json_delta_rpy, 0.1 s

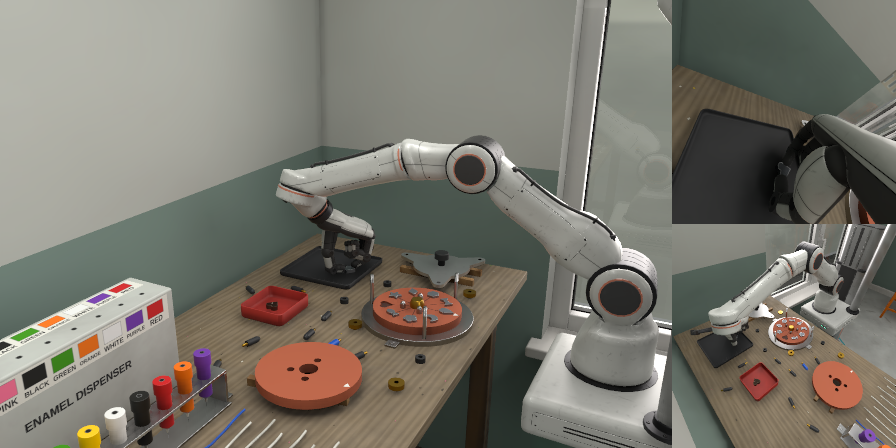R 695 -81 6, -3 -5 -100, -49 -87 6, 8, tips 25 45 155, 25 86 156, 9 64 89, -14 60 80, -31 60 73. Base. Camera -32 1217 648, 48 -81 -33, -86 -50 -1

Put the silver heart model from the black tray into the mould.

{"arm": {"position": {"x": -0.1, "y": -0.6, "z": 1.2}, "grip": 0.00}}
